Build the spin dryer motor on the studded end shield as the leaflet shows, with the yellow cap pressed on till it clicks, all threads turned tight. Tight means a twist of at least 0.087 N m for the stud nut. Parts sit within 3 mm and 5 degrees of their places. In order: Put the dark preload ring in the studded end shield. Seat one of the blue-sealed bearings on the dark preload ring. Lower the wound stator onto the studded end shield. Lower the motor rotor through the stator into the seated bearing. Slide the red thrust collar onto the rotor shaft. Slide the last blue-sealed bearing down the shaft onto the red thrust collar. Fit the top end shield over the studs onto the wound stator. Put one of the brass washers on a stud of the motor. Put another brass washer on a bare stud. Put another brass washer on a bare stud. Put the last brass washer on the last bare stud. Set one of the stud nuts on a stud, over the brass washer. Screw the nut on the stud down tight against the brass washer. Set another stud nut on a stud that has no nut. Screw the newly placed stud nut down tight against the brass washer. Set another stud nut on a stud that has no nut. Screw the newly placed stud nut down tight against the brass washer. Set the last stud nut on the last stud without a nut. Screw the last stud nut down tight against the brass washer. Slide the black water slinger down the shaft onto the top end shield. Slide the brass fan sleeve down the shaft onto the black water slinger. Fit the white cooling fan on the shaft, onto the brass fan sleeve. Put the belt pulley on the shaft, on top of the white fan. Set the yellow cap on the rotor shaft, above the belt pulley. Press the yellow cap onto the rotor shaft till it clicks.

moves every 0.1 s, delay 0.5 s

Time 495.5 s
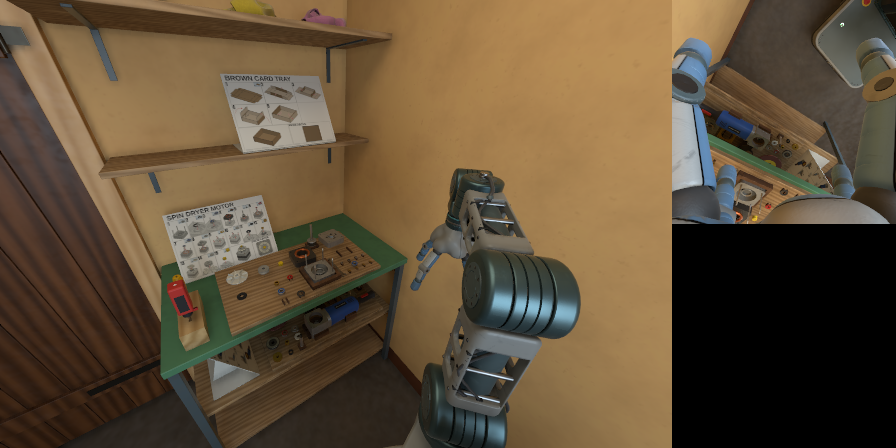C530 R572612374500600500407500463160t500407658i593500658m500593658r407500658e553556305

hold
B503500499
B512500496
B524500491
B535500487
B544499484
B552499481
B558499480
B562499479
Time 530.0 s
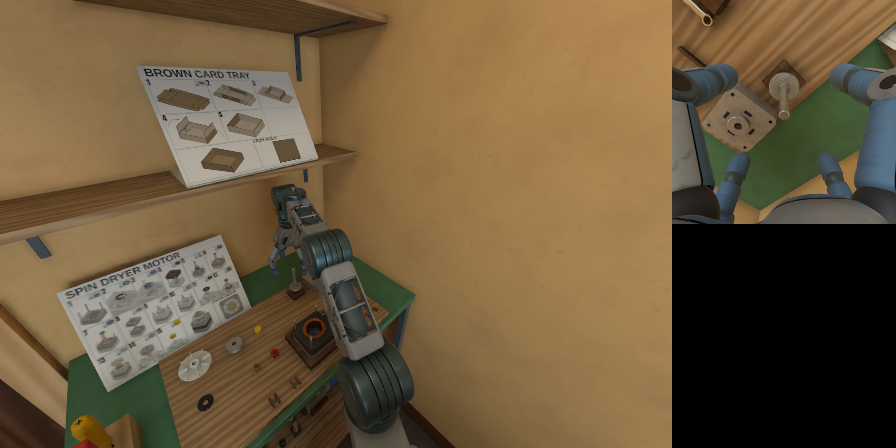C530 R459639422500600500432500574114t500433657i567500657m500567658r433500658e493581359

hold
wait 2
R501504500t500507501i494500500m500494500r506500500
R500508500t500513501i488500500m500488500r512500500
R500509500t500513500i488500500r512500500
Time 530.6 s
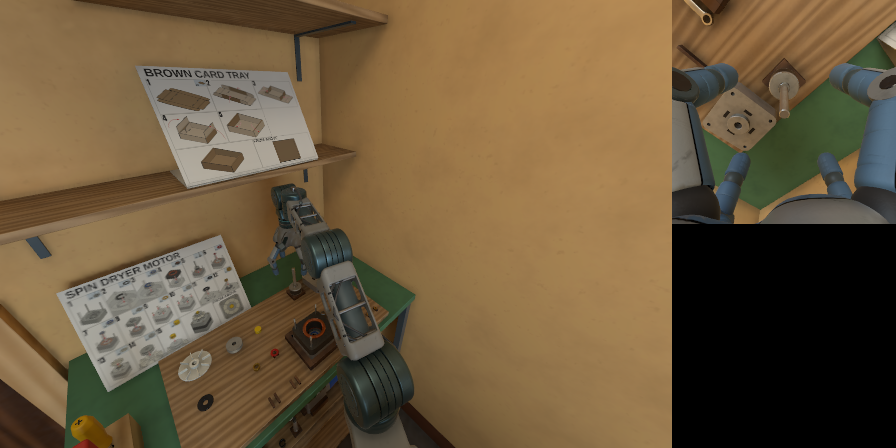C530 R459639422500600500432500574114t500433657i567500657m500567658r433500658e493581359

R500509500t500511500i488500500m500488500r512500500
R500510499t500512500i488500500m500488500r512500500
R501510500t500512500i488500500m500488500r512500500e503501500
R501509500t500512500i488500500m500488500r512500500e503501500
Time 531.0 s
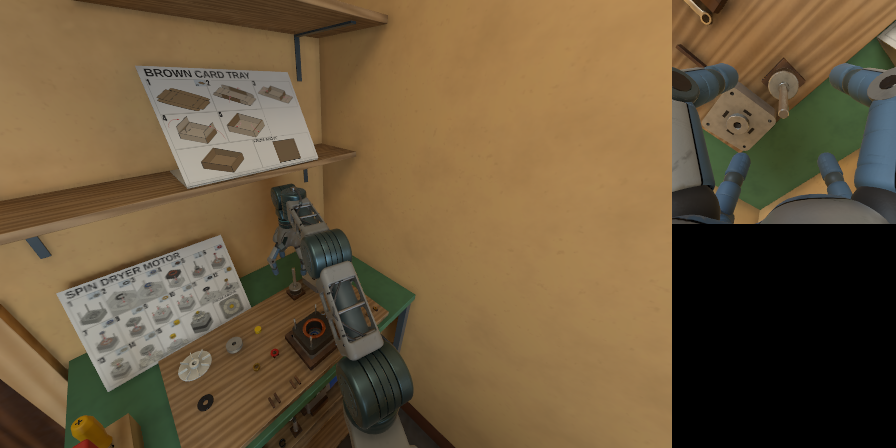C530 R459639423500600500432500574114t500433657i567500657m500567658r433500658e493581359

R500509500t500513500i488500500m500487500r512500500e502501500
R499509500t500513500i488500500m500487500r513500500e501501500
R500509500t500513500i488500500m500487500r513500500e501501500
R501509500t500506500i487500500m500487500r513500500e501501500
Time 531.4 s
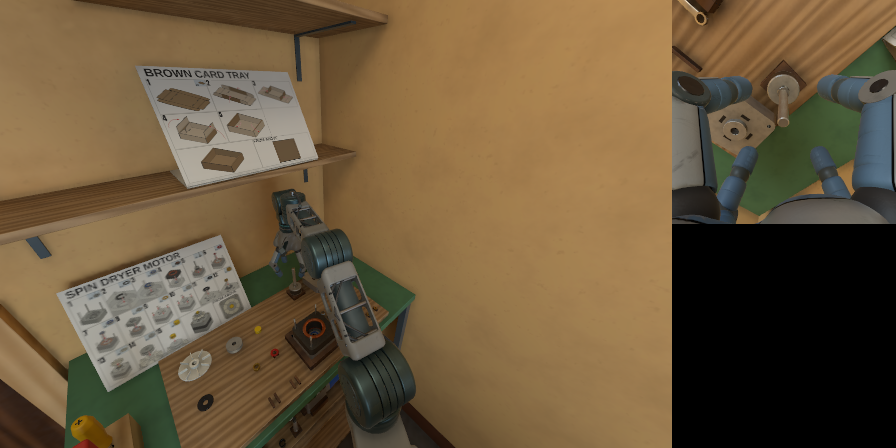C530 R459644422500600500432500574083t500450658i552500658m500552658r448500658e493581359

R500509500t500506500i494500500m500494500r506500500e501501500
R500509500i494500500m500495500r506500500e500501500
R500509500t500505498i495500498m500495498r505500498e500500500
R500510500t500510496i485500494m500485494r515500494e501501500
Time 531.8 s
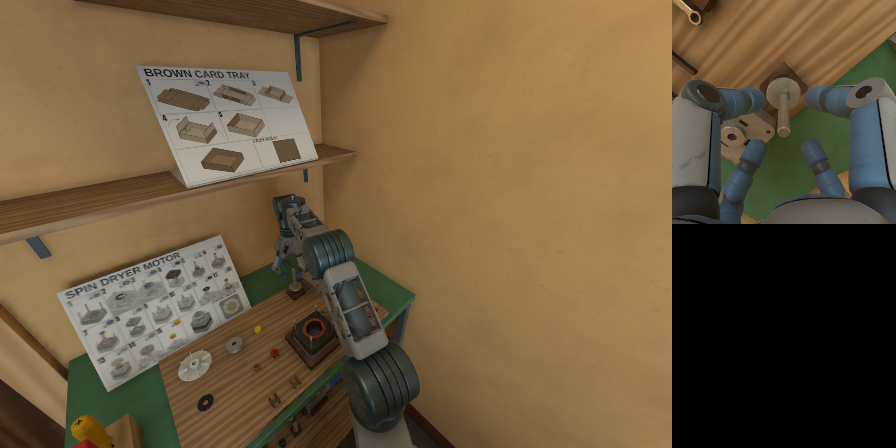C530 R459647423500600500432500574056t500464658i540500658m500539658r460500658e494582359

R500509500t500499500i499500500m500499500r501500500e501502500
R500505500t500497501e501501500
Ri506500503e501500500
Rt500498501
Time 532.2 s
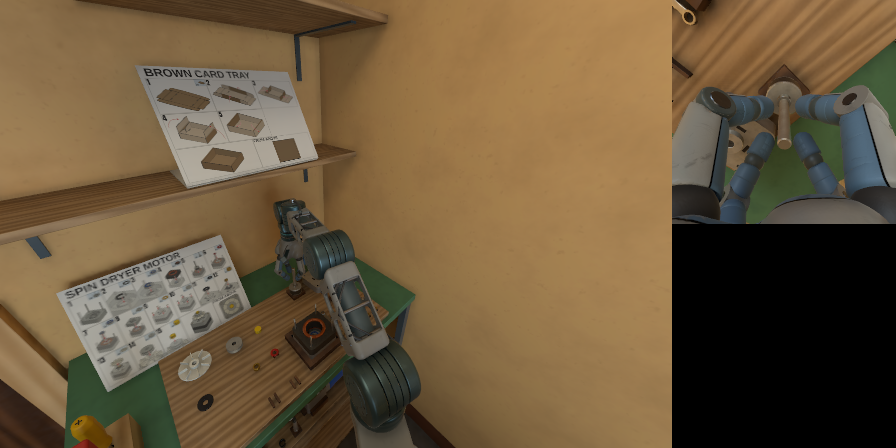C530 R459651422500600500432500574034t500474658i528500658m500527658r473500658e494582359

R500500500
Rt500504500i495500500m500495500r505500500
Rt500505500r505500500
Rt500505500i495500500m500495500r505500500
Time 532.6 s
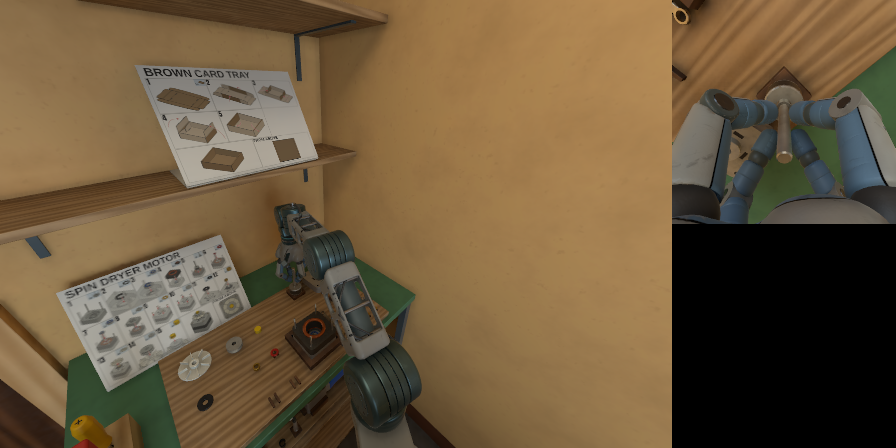C530 R459655422500600500432500574025t500477657i522500656m500521656r479500656e494582360

Rt500505500i495500500m500495500r505500500
Rt500505500i495500500m500495500r505500500
Rt500505500i495500500m500495500r505500500
Rt500505500i495500500m500495500r505500500
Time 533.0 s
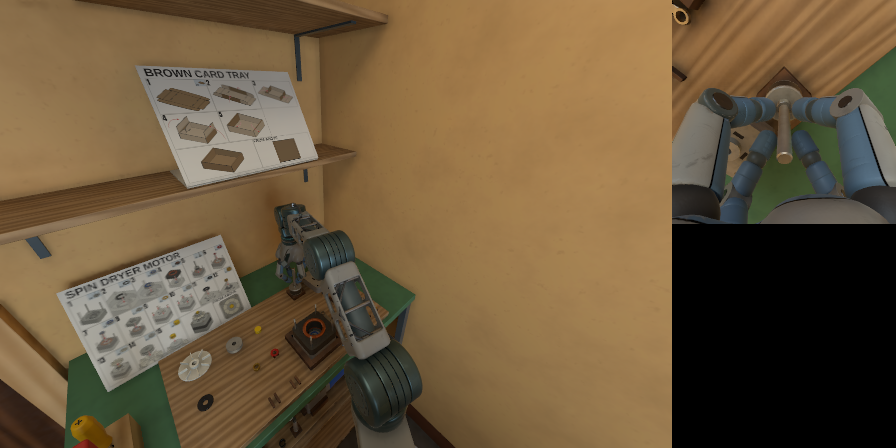C530 R459655422500600500433500574026t500477657i523500657m500522658r478500658e494583360

Rt500505500i495500500m500495500r505500500
Rt500503500i495500500m500499500r501500500
Rt500505497i492500496m500491495r509500495
Rt500510494i484500490m500483490r517500490
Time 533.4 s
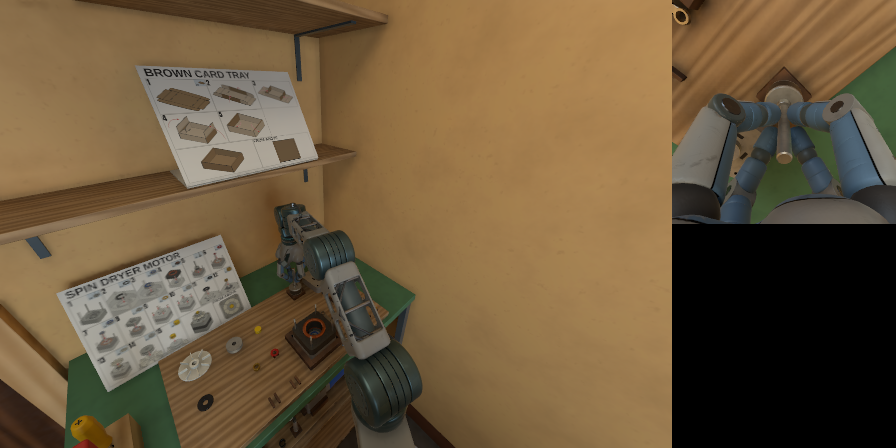C530 R459655422500600500432500574014t500483657i517500657m500516658r484500658e494583360

Rt500510494
R500498500
R500491500
R501482499t500510494i484500490m500483490r517500490
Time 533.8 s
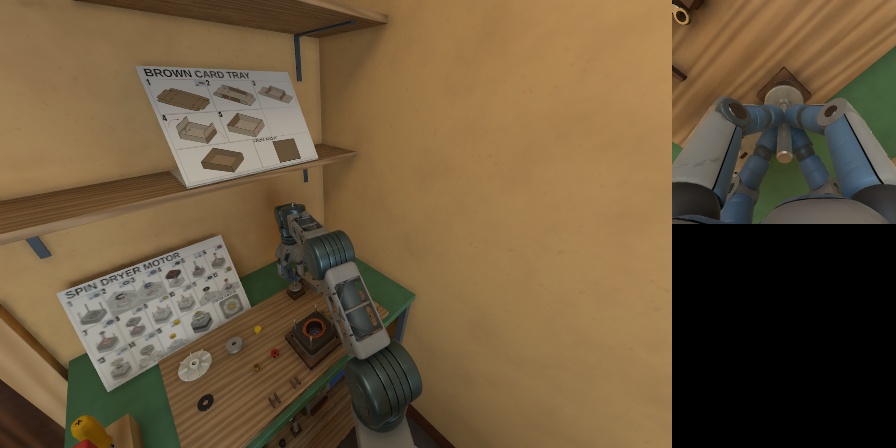C530 R459655423500600500432500574009t500487658i514500659m500515659r486500659e494583360

R504473492501501500500t500511493i482500489m500481488r519500488
R508469483t500513493i480500488m500479487r521500487
R513472471500500500500t500513493i479500487m500478487r522500487
R517477462
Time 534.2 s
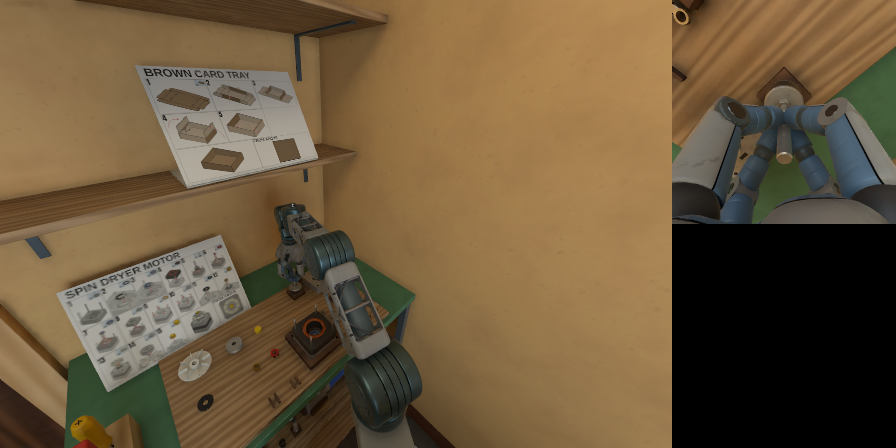C530 R459655422500600500432500574007t500488657i513500657m500513657r487500657e494583360

R520480457
R520481456
R520482456
R520482457
